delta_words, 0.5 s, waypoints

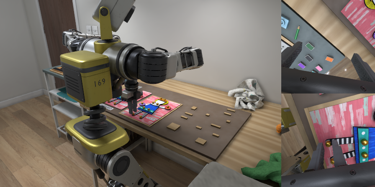R -57 509 956, 0 100 0, 66 0 75, 19. L -178 425 1401, 0 100 0, -20 0 -98, 110. Base. Camera 555, -1 40 92, 100 3 0

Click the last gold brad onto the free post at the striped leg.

R down 10 cw 1 L right 0 tipaway 0 B500500500
